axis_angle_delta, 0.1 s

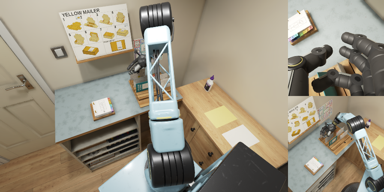R 737 -320 196, 38 62 -69, 68 -69 -24, 12, tips 0 -19 175, 30 19 178, 0 17 178, -30 -25 119. Camera 0 154 906, 51 -41 -76, -63 -78 0

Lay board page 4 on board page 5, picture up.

position: 1.8 -4.3 -0.1; rotation: -0.45 -0.40 0.80 10.0; gripper: 1.2; thumb: 0.0 0.0 0.0; index: 0.0 0.0 0.0; middle: 0.0 0.0 -0.1; ring: 0.0 0.0 0.0
